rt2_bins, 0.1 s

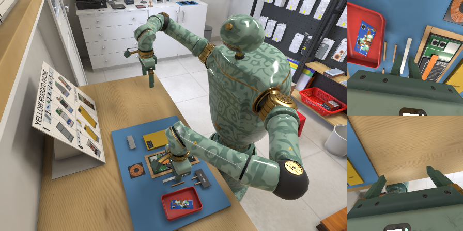R 467 -228 149, 0 0 -100, 0 -100 0, 110. L 512 250 29, 0 0 -100, 0 -100 0, 19. Base. Camera 686 597 667, -30 -68 -67, -92 38 3

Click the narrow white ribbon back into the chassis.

0 128 128 128 128 128 128 0 128 128 127 128 128 128 211 128 128 128
